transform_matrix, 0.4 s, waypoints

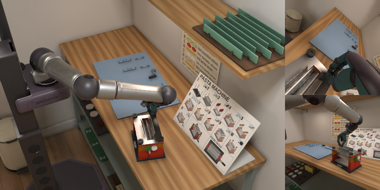R 473 -305 130, -1 1 -100, 5 100 1, 3, tips 24 42 121, 23 55 123, 1 64 125, -10 43 56, -22 42 51. Base. Camera -104 -1370 1290, 33 68 -65, 89 -45 -1
matrix: -0.999 0.050 -0.010 0.473 0.050 0.999 0.010 -0.305 0.011 0.009 -1.000 0.130; gripper: 0.003; thumb: 0.024 0.042 0.121; index: 0.023 0.055 0.123; middle: 0.001 0.064 0.125; ring: -0.010 0.043 0.056; little: -0.022 0.042 0.051
base: 0.000 0.000 0.000

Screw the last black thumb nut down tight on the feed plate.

matrix: -0.996 0.086 0.002 0.482 0.086 0.996 0.002 -0.304 -0.002 0.002 -1.000 0.132; gripper: 0.000; thumb: 0.020 0.065 0.109; index: 0.021 0.043 0.118; middle: 0.006 0.044 0.117; little: -0.021 0.041 0.051
base: 0.000 0.000 0.002
